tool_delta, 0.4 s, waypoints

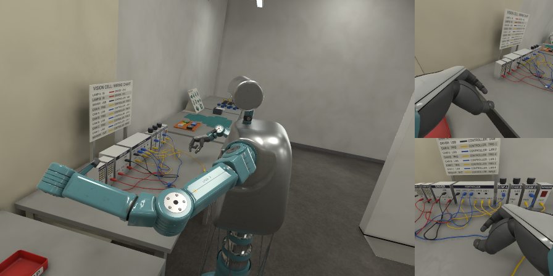R -5 586 1486, -27 73 -62, -92 0 39, 12, tips 15 27 124, 15 66 125, 7 43 73. L -321 462 698, 36 74 56, 84 0 -54, 12, tips 15 -28 125, 15 -66 125, 6 -43 74. Base. Camera 694, 5 31 95, 99 -14 0

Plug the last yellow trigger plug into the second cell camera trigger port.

R458422516536499461500t500499500i500500500m500501500 L500500500500500500501t500500500i500500500m500500500
